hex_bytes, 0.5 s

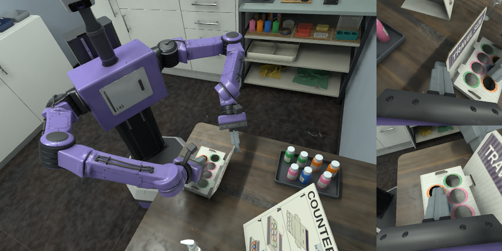R -73 716 461, 40 63 66, 86 -1 -51, 0. L 54 699 488, 4 65 -76, -100 0 -5, 0. Base. Camera 777, -13 74 66, 99 17 0

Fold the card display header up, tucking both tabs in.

800800800800800800FEB7BC91F76E800800800FF7800800800
